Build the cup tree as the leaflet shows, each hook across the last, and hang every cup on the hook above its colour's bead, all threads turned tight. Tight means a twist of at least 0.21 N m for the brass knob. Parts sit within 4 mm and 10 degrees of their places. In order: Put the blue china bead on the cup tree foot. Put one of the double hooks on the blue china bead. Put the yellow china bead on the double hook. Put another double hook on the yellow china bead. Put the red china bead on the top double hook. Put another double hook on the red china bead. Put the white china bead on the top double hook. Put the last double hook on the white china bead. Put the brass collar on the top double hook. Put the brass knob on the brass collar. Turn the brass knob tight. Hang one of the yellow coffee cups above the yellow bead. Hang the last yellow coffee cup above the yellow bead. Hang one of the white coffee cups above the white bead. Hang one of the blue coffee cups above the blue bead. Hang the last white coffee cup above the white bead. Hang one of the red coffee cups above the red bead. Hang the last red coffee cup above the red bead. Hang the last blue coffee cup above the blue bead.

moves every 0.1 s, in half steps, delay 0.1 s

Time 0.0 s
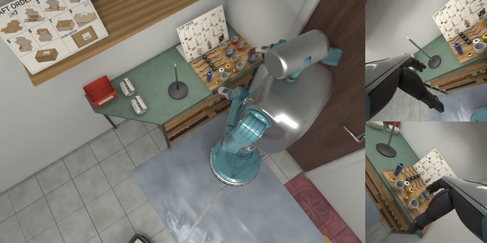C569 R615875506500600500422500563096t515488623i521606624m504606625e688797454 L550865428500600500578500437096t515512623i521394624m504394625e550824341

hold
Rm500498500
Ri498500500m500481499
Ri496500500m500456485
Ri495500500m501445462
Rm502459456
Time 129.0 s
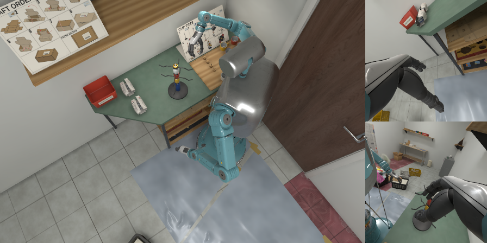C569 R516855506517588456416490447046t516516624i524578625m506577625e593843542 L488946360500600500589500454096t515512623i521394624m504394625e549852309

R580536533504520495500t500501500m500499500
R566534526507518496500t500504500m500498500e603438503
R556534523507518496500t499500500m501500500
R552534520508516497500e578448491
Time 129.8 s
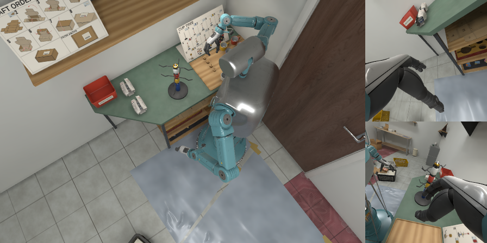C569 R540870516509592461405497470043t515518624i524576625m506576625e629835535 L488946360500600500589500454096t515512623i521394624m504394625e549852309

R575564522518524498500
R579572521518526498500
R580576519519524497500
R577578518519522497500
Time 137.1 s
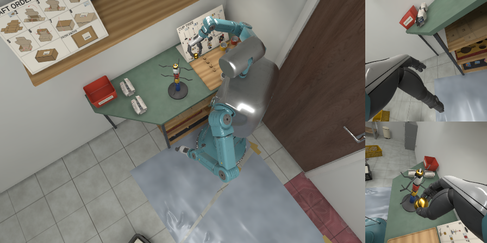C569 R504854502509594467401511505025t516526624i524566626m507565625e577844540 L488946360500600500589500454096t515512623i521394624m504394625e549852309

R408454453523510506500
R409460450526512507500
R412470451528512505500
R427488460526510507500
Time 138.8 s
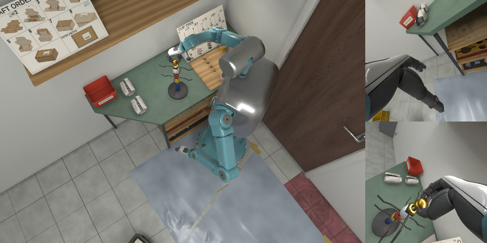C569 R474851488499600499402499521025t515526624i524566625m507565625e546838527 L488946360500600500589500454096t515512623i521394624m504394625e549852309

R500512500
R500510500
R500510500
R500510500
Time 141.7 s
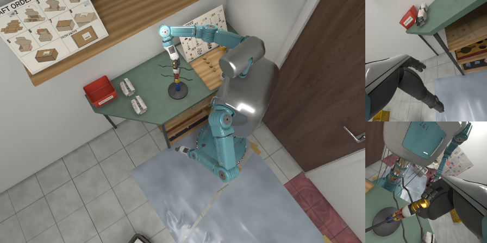C569 R475854487500600500541500409029t516523625i524567625m506567626e529820516 L488946360500600500589500454096t515512623i521394624m504394625e549852309

Ri500496500
Rt500506499i500498500m500496499
Rt500512498i499496499m500492498
Rt501517496i499493498m500490497
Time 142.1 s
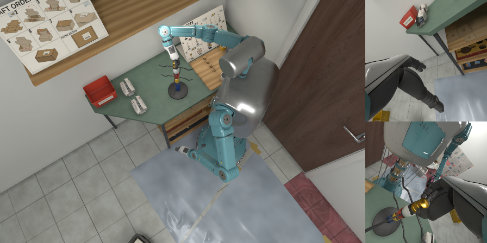C569 R475854487500600500541500409026t515526624i524566626m506567626e529820516 L488946360500600500589500454096t515512623i521394624m504394625e549852309

R498502501500526500500e519498528
R498502501500570500500i499492497m499490496
R501502502500602500500
R499502503500616500500
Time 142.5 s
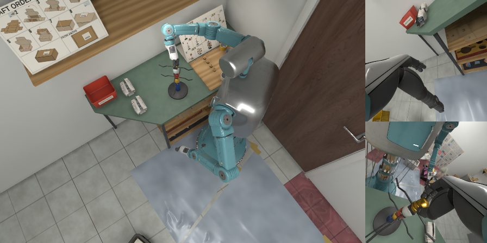C569 R475854487500600501501501400024t516527624i524566625m506567625e537823526 L489946360500600500589500454096t515512623i521394624m504394625e549852309

R499502503498602501500m500490497
R499500503497572502500
R499500503498548501500
R498500501500540500500e521496517
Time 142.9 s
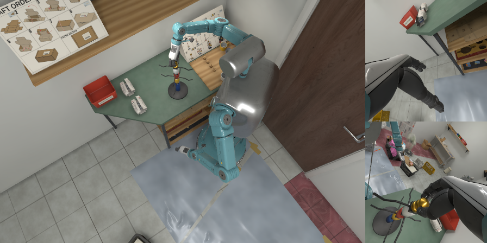C569 R475854487500600500448500415024t516527624i524566625m507567626e548826534 L488946360500600500589500454096t515512623i521394624m504394625e549852309

R499500503500538500500
R499500503498538501500
R499502503498552501500
R499502503500580500500
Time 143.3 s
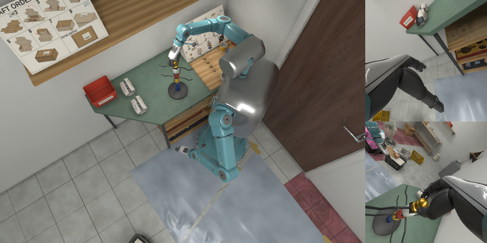C569 R475854487500600500424500434024t516527624i524566625m507567626e552826537 L488946360500600500589500454096t515512623i521394624m504394625e549852309

R499502503500604500500
R499502503500614500500
R499502503498616501500
R499502503498618501500e447492464
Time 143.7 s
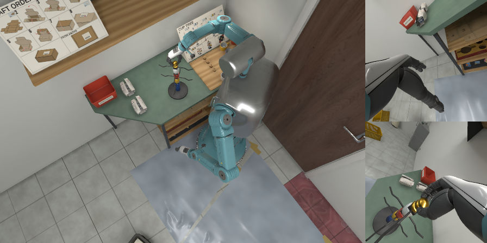C569 R474854487500600500400500506024t516527624i524566625m507566626e550826535 L488946360500600500589500454096t515512623i521394624m504394625e549852309

R499500503501600502500t500509498i499495499m500494498
R499500503503558501500t500502500i500499500m500499500
R499500503502502499500t500499500i500501500m500501500
R501502504500442500500i500502500m500502500
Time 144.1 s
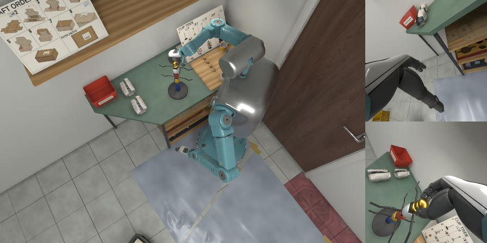C569 R474854487500600501412500547027t517525625i524566625m507567626e542825530 L488946359500600500589500454096t515512623i521394624m504394625e549852309

R502502503499402498500t499499500i500503500m500503500
R501500502499384498500t499499500i500503500m500503500
R499498498498382501500t499496500i500505500m500506500
R498498497498384501500t499497500i499505500
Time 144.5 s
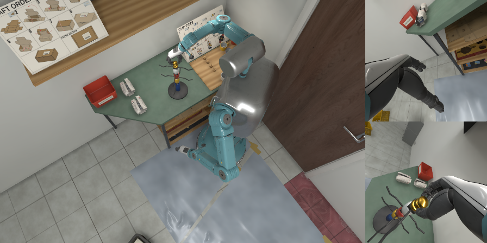C569 R475855488501600501403502474033t516523624i525571625m507571626e552824538 L488946360500600500589500454096t515512623i521394624m504394625e549852309

R499498498498386501500i499503500m500503499
R497496499498388501500
R497498499498388501500t500499500i500499500
R499498498498386501500
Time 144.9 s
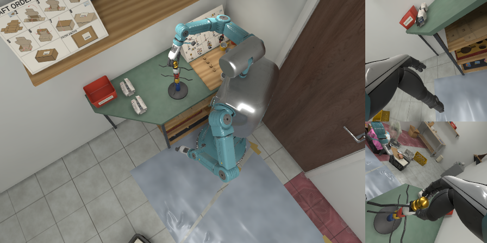C569 R474855488501600501452501412038t515521624i524574625m507574625e547824534 L488946360500600500589500454096t515512623i521394624m504394625e549852309

R499498498498384501500t500504500i500497500m500497500
R500500500500382500500t500505500i500496500m500496500
R500500500502392499500t500505500i500496500m500496500e425452420
R502500499502434499500t500504500i500496500m500496500
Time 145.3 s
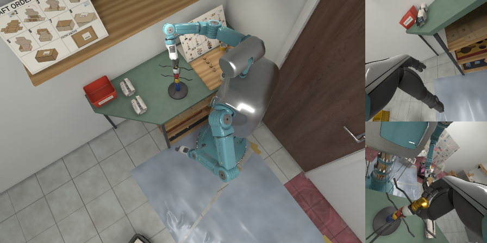C569 R474855488500600500531500405030t516525624i524570625m507570625e531818519 L488946360500600500589500454096t515512623i521394624m504394625e549852309

R500498500t500504500i500496500m500496500
Rt499500500i500496500m500496500
Rt500501499i500501500m499500500
Rt500507498i500498499m499498499
